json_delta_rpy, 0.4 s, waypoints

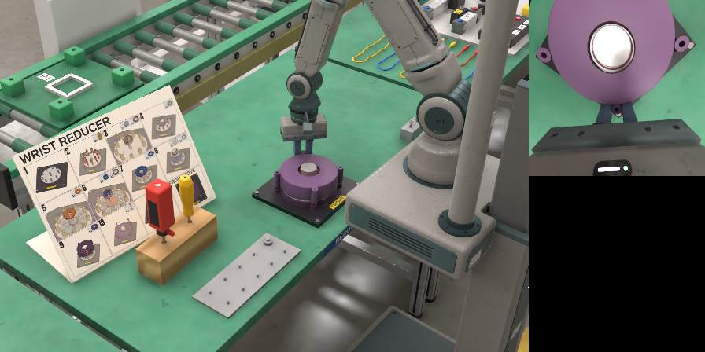R 397 79 43, -3 3 -100, 65 76 0, 16. Base. Camera -562 1339 1152, 53 -61 -59, -76 -65 0

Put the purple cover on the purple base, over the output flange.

{"arm": {"position": {"x": -0.1, "y": 0.9, "z": 8.8}, "rotation": {"roll": 0.1, "pitch": 0.3, "yaw": 0.0}, "grip": 0.00}}
